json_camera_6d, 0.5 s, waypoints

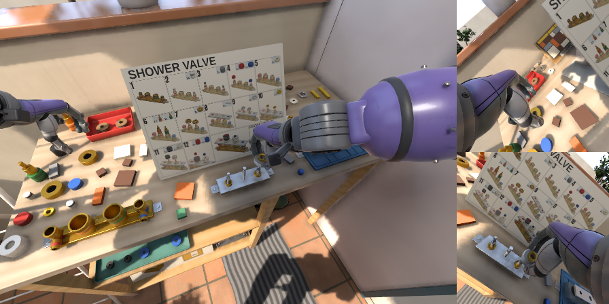R 88 15 494, 1 62 79, -41 -71 57, 34, tips 15 22 124, 24 70 125, 7 71 125, -10 43 56. L -378 -35 468, 0 62 78, 1 78 -62, 52, tips 15 -13 124, 23 -80 125, 6 -80 126, -10 -40 66. Base. Head 0 52. Camera 488, 0 -62 -78
{"right": {"position": [0.088, 0.015, 0.494], "rotation": [-0.911, 0.327, -0.249, -0.411, -0.714, 0.566], "gripper": 0.034, "thumb": [0.015, 0.022, 0.124], "index": [0.024, 0.070, 0.125], "middle": [0.007, 0.071, 0.125], "ring": [-0.010, 0.043, 0.056]}, "left": {"position": [-0.378, -0.035, 0.468], "rotation": [1.000, -0.005, 0.007, 0.008, 0.782, -0.623], "gripper": 0.052, "thumb": [0.015, -0.013, 0.124], "index": [0.023, -0.080, 0.125], "middle": [0.006, -0.080, 0.126], "ring": [-0.010, -0.040, 0.066]}, "base": [0.000, 0.000, 0.000], "head": [0.001, 0.902]}

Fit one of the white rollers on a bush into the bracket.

{"right": {"position": [0.086, 0.018, 0.496], "rotation": [-0.911, 0.327, -0.252, -0.412, -0.714, 0.565], "gripper": 0.020, "thumb": [0.018, 0.040, 0.120], "index": [0.023, 0.062, 0.123], "middle": [0.006, 0.063, 0.122], "ring": [-0.010, 0.042, 0.056]}, "left": {"position": [-0.378, -0.035, 0.468], "rotation": [1.000, -0.001, 0.003, 0.003, 0.785, -0.620], "gripper": 0.052, "thumb": [0.014, -0.013, 0.124], "index": [0.024, -0.080, 0.125], "middle": [0.006, -0.080, 0.126], "ring": [-0.010, -0.040, 0.066]}, "base": [0.000, 0.000, 0.000], "head": [0.000, 0.902]}
